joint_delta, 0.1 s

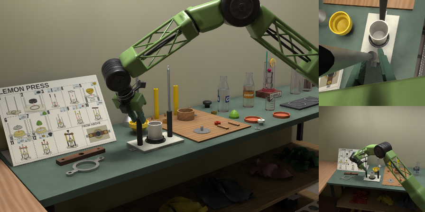R joints -7 48 75 -28 78 134, 948 -1 107, -24 -49 -84, -90 44 0, 29. Torso joints 560. Base. Camera 760 1393 536, 8 -96 -25, -100 -7 -3

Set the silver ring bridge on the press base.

R498499494501506499500 B500500500
